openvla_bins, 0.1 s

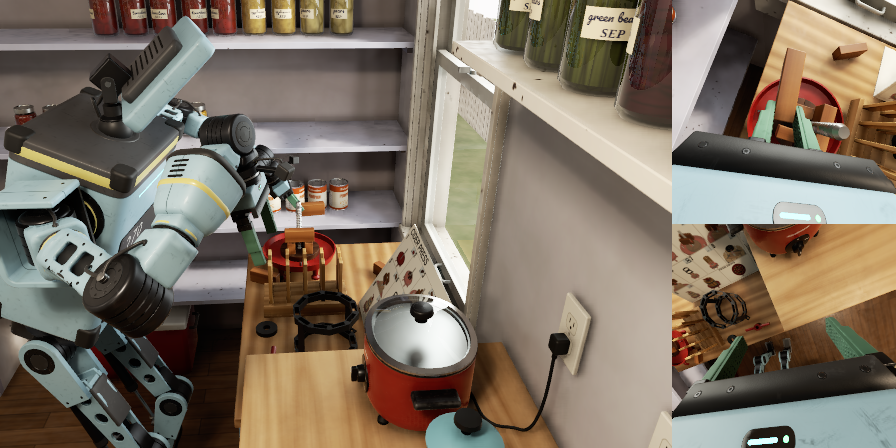R -130 33 1056, 25 87 43, -8 46 -89, 110. L -121 -58 1885, 55 68 48, 21 45 -87, 25. Base. Camera 1004, 1 -89 -46

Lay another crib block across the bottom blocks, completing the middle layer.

128 128 128 128 128 128 255 121 136 126 128 133 131 37 128 128 128
